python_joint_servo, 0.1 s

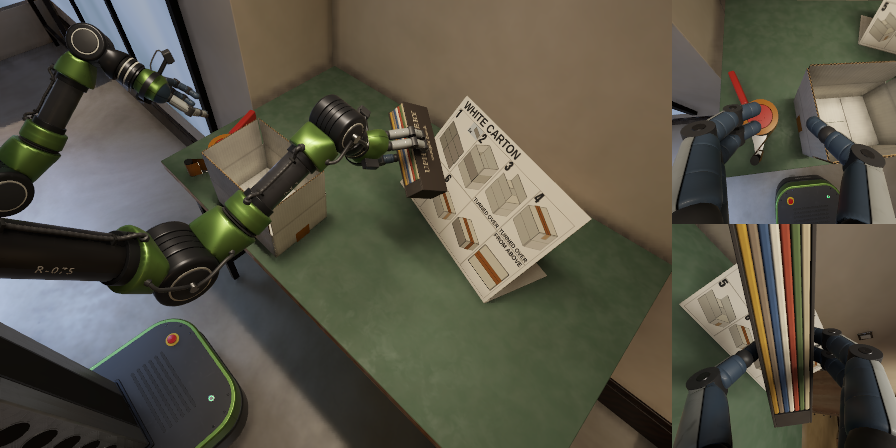R joints 2 28 85 5 -80 35, 802 -274 287, 86 -33 -39, 18 -51 84, 42, tips 0 -29 145, 12 30 147, -12 30 146. L joints 12 -1 124 51 -95 72, 550 200 262, 66 -9 -74, -14 -99 0, 50, tips 0 34 145, 12 -33 146, -12 -33 147. Torso joints 689. Base. Camera 277 -612 855, 39 43 -81, 74 -67 0
right.servo_j([0.027, 0.489, 1.477, 0.087, -1.393, 0.612])
right.gripper.move(0.042)
right.move_thumb(0.000, -0.029, 0.145)
right.move_index(0.012, 0.030, 0.147)
right.move_middle(-0.012, 0.030, 0.146)
left.servo_j([0.211, -0.025, 2.170, 0.898, -1.659, 1.264])
left.gripper.move(0.050)
left.move_thumb(0.000, 0.034, 0.145)
left.move_index(0.012, -0.033, 0.146)
left.move_middle(-0.012, -0.033, 0.147)
torso.move(0.689)
base.move(0.000, 0.000, 0.000)

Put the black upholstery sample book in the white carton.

right.servo_j([0.001, 0.487, 1.498, 0.070, -1.407, 0.439])
right.gripper.move(0.027)
right.move_thumb(0.000, -0.006, 0.137)
right.move_index(0.012, 0.010, 0.141)
right.move_middle(-0.012, 0.011, 0.141)
left.move_middle(-0.012, -0.032, 0.146)
